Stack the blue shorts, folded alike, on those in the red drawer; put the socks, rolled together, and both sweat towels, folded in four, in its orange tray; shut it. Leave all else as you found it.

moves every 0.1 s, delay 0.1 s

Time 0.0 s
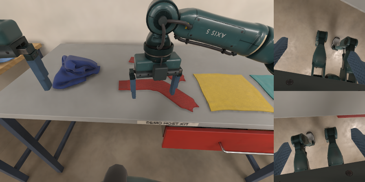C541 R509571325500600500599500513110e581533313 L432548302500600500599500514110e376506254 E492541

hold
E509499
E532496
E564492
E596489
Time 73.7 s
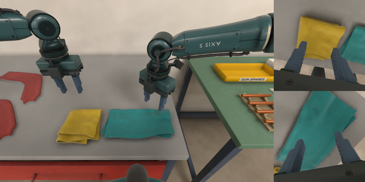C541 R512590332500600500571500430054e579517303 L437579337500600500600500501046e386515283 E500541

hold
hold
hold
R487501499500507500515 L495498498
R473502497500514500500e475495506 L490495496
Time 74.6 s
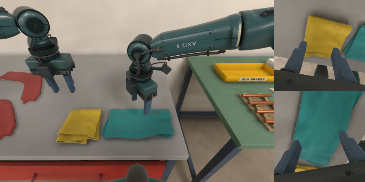C541 R496592331500600500548500412069e563516307 L430576334500600500600500501046e382516278 E500541

R471508498500516500500 L484494495
R472509499500516501500 L483494495
R472510499500516501500 L481495495
R472512498500515500500 L480495495
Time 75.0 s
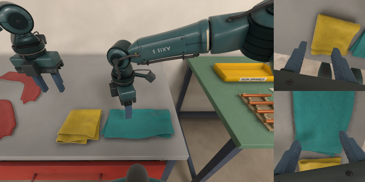C541 R483596330500600500524500403069e551519308 L423574332500600500600500501046e377517273 E500541

R470518498500514500500 L477493494e491500485
R470523499500513500500 L475493494e491500484
R478525500501511500500 L480495496e492504488
R487523500501508501500 L487498498
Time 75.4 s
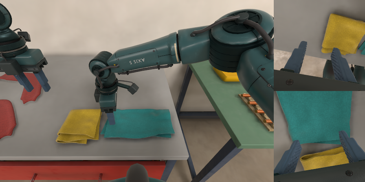C541 R472605330501600500505500400069e538525308 L413571329500600500600500501046e373518267 E500541

R494520500500504501500 L493499499
R498517500 L496500500
R499510500 L498500500
L499500500
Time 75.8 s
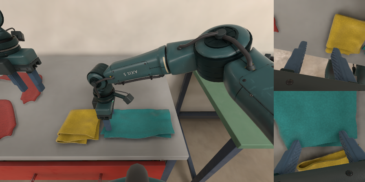C541 R470613330500600499501499400069e536530308 L411571329500600500600500501046e373519265 E500541

hold
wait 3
R500499500 L501500500
hold
hold
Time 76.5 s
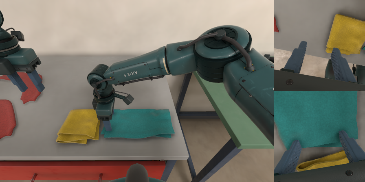C541 R470612330500600500501500400069e536530308 L411571329500600500600500501046e373519266 E500541

hold
R500501500
R500504500
R500507500
R499508501
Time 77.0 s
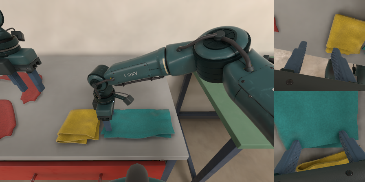C541 R470614330500600500501500400069e536530308 L411571329500600500600500501046e373519266 E500541

R500507500
R500505500 L500500500
R500504500
R500504500500500500500
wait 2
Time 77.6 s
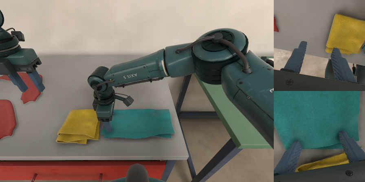C541 R470614330500600500501500400069e535531309 L411571329500600500600500501046e372519266 E500541

R500503500
hold
R500504500
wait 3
R500503500500500500490
R500504500500500500490
R500504500500500500490
R500503499500500500490
R500504499500500500490
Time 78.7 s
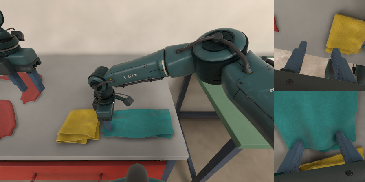C541 R470614330500600500501500400055e535531309 L411571329500600500600500501046e373519266 E500541

R501504500500500500490
R501503500500500500490
R501504500500500499492
hold
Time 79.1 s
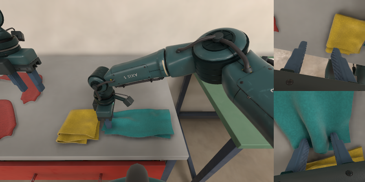C541 R470614330500600500501500400035e535531309 L411571329500600500600500501046e373519266 E500541

hold
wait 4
R500503500499500500490
R500504500499500500490
R501504499500500500490
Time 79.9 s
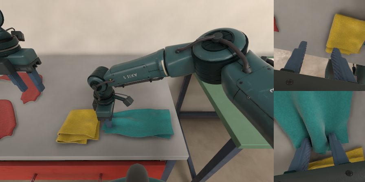C541 R469614330500600500500500400027e535531309 L411571329500600500600500501046e373519266 E500541

R501504499500500500490
R501504500500500500490
R500504500500500500492
R500504500500500500493
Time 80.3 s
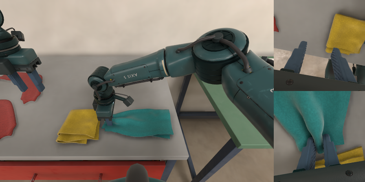C541 R470614330500600501500501400012e536531309 L411571329500600500600500501046e372519266 E500541

R500504499499499499494
R500504499499499499494
R500505499500500500495
R500504499500500500495
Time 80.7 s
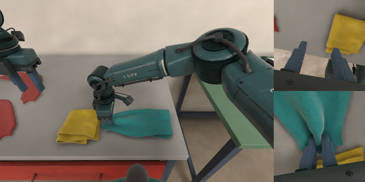C541 R470614330500600501500501400010e535531309 L411571329500600500600500501046e372519266 E500541

R501504499499500500495
hold
R500504498
hold
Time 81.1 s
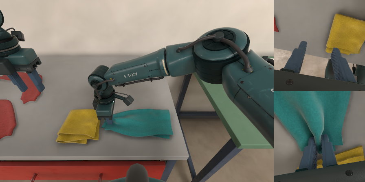C541 R470614330500600500500500400010e536531309 L411571329500600500600500501046e372519266 E500541

hold
R505494498500499504500
R509483497500499509500
R512478499499499513500
R513477500499500514500
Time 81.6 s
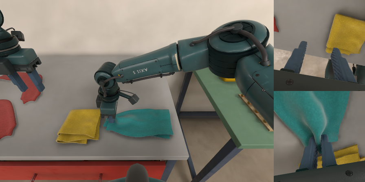C541 R473608330488599500501500400009e547527310 L411571329500600500600500501046e373519266 E500541

R514478500500500515500
R516479499500500515500
R517481500499500515500
R517485500499500515500
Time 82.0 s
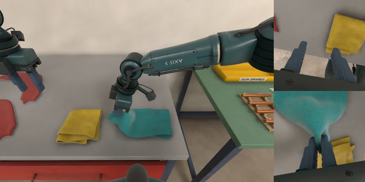C541 R480598330466594500501500400009e567525309 L411571329500600500600500501046e373519266 E500541

R517488500500500516500
R517490500500500516500
R517491500499500516500
R517492500499499516500
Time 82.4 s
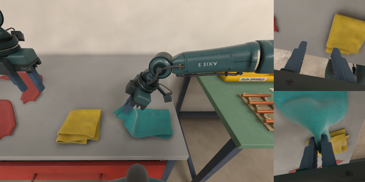C541 R488593330444583500501500400009e587531304 L411571329500600500600500501046e373519265 E500541

R517494500500499516500
R517496500500500516500
R516498500500500516500
R515499500500500516500
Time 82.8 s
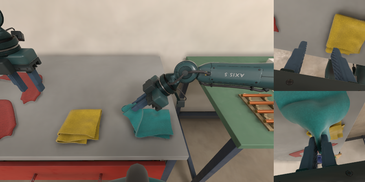C541 R495591330425567499501501400008e601542295 L411571329500600500600500501046e373519265 E500541

R515501500499500515500
R515503500499500515500
R515504501500500516500
R516504501500500516500
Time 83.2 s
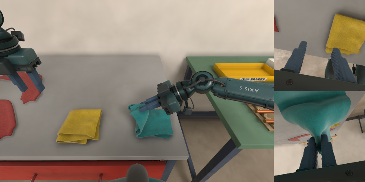C541 R502592330412547499501500400008e610556286 L411571329500600500600500501046e373519265 E500541

R516505500500500516500
R515507500500500516500
R515509500500500516500
R515511500500500516500e500524484
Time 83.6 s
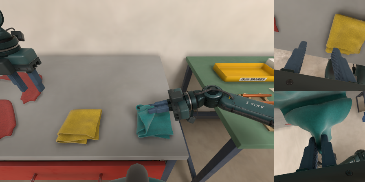C541 R509595330403524499501500400008e613568277 L411571329500600500600500501046e373519265 E500541

R515514500500500516500
R514515500500500515500
R508510500500500509500
R502503500
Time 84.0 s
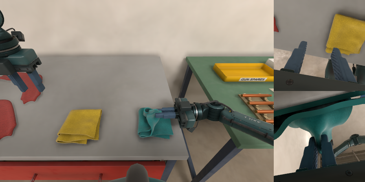C541 R515601330400504499501500400008e611578272 L411571329500600500600500501046e372519265 E500541

hold
hold
R504501500
R508502500
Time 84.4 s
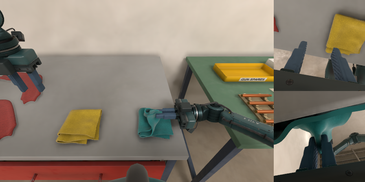C541 R515601330400504499501500400008e611578271 L411571329500600500600500501046e373519265 E500541

R509502501500500501500
R508502501
hold
R501500500
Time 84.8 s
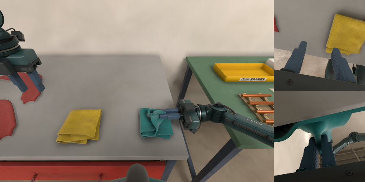C541 R518602330400503499501500400008e612578270 L411571329500600500600500501046e373519265 E500541

hold
hold
R506500500499501499540
R512499500499501498540
R520496500500500495540
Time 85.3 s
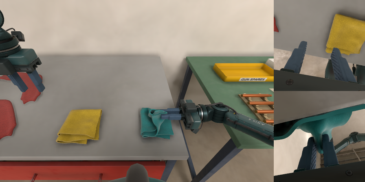C541 R521601330400505500500500400022e614576269 L411571329500600500600500501046e373519266 E500541

R526493500500500492538
R529490500500500491500
R528487500500500490500
R520486500500500487500
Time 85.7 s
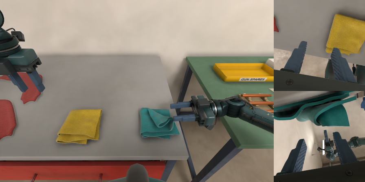C541 R533597330402519500500500400058e620567266 L411571329500600500600500501046e373519266 E500541

R511487499500500485500
R508487499500499484500
R507487499500499484500
R506486500500500484500
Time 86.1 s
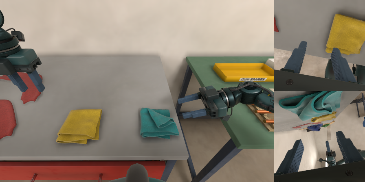C541 R538591330409541500500500400060e623558265 L411571329500600500600500501046e373519266 E500541

R506486499500500483500
R506485498500500483500
R505484498500500483500
R504484498500500484500
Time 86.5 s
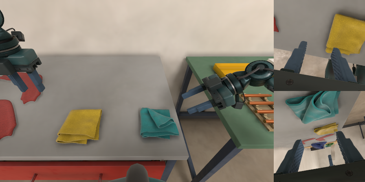C541 R540584329423564500500500400060e624551267 L411571329500600500600500501046e373519266 E500541

R503484498500500485500e497483510
R502490499500500490500e497488508
hold
hold
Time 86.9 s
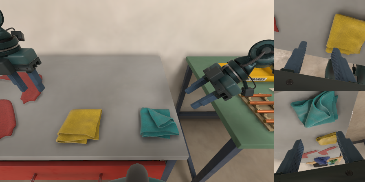C541 R541580329433575500500500400060e623546269 L411571329500600500600500501046e373519266 E500541

hold
hold
B496501500
B488503500
B479506500
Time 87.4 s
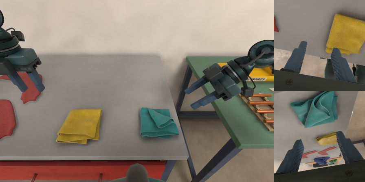C541 R541580329433574500500500400060e623546268 L411571329500600500600500501046e372519264 E500541

L499499498500501500500 B471509500
B463511500
B457513501
B451514501
